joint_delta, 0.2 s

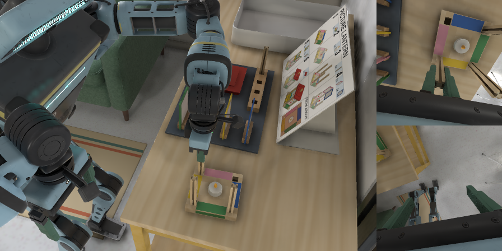R joints 151 59 -89 125 -60 103 -111, 365 -257 292, 0 0 -100, 0 -100 0, 110. L joints 123 25 -95 99 93 -86 83, 498 81 107, 1 0 -100, 16 -99 0, 16. Torso joints 380. Base. Camera 695 -487 904, -26 61 -75, 92 39 0

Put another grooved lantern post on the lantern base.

L499500500499499500499514 B500500500
